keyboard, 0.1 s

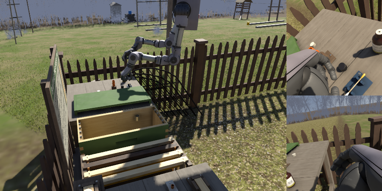R -156 656 1981, -1 70 -71, -100 -8 -6, 48, tips 15 15 124, 23 79 125, 5 78 125, -11 40 66, -27 37 60. L -132 716 1608, 24 97 3, 97 -24 9, 5, tips 16 -32 108, 22 -59 109, 5 -44 74, -11 -40 66, -27 -38 60. Base. Camera 783, 0 47 88, 100 1 0

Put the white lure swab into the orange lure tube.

R> x1 L> d2 f2 s1 q4 j1
